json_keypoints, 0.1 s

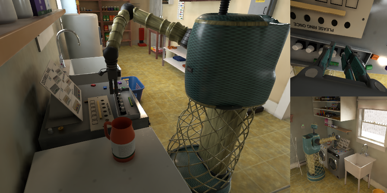R 617 -183 92, 0 -1 -100, -11 -99 1, 29. Base. Camera 718 813 573, -26 -84 -47, -96 29 1
{"arm": {"points": [617.2, -181.0, 211.8, 620.1, -158.2, 91.4, 614.8, -207.3, 92.1]}, "base": [0.0, 0.0, 0.000]}

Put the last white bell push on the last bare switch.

{"arm": {"points": [655.9, -136.1, 211.4, 662.2, -115.8, 90.8, 651.6, -164.1, 92.2]}, "base": [-0.1, 0.0, 0.000]}
